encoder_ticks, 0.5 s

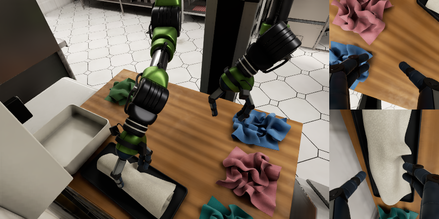R joints -22 45 44 -34 -41 -135, 803 8 73, 28 0 -96, -95 11 -28, 74, tips 0 -46 146, 12 45 147, -12 45 147. L joints 5 4 122 39 -98 119, 520 188 135, 21 0 -98, 37 -93 7, 60, tips 0 39 145, 12 -38 147, -12 -38 147. Torso joints 686. Base. Camera 960 251 600, -57 -39 -72, -50 87 -7
1800,2563,2549,1656,1578,512,74,0,-46,146,12,45,147,-12,45,147,2104,2099,3435,2492,935,3398,60,0,39,145,12,-38,147,-12,-38,147,686,0,0,2048

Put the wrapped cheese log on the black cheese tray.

1802,2619,2388,1577,1661,612,74,0,-46,146,12,45,147,-12,45,147,2104,2099,3435,2491,935,3398,60,0,38,145,12,-38,147,-12,-39,146,686,0,0,2048
